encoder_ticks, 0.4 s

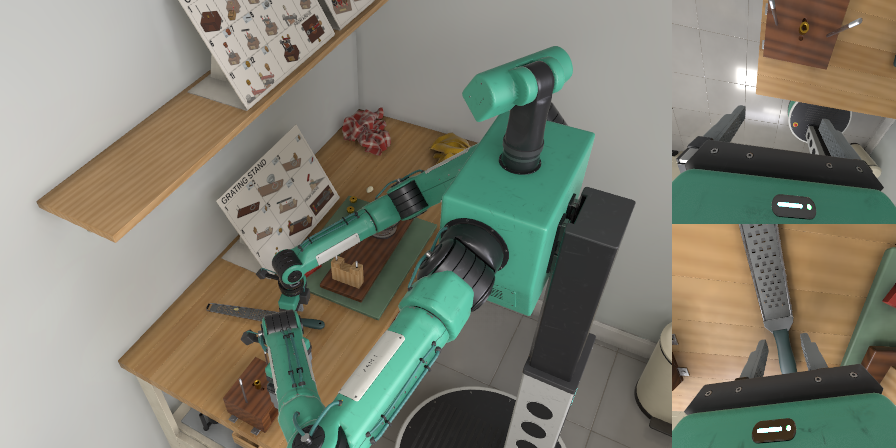R joints 48 -9 -74 51 44 -80 42, 567 135 32, 0 0 -100, 28 -96 0, 49. L joints 31 82 -58 127 68 -74 46, 379 406 201, -1 0 -100, 1 -100 0, 110. Torso joints 841. Base. Camera -179 1010 1483, 40 -60 -69, -86 -51 -6
2593,1944,1203,2630,2549,1140,2529,49,2405,2978,1385,3488,2821,1209,2573,110,841,0,0,2048

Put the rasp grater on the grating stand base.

2584,1933,1201,2594,2543,1164,2515,49,2406,2978,1385,3489,2821,1209,2574,110,841,0,0,2048
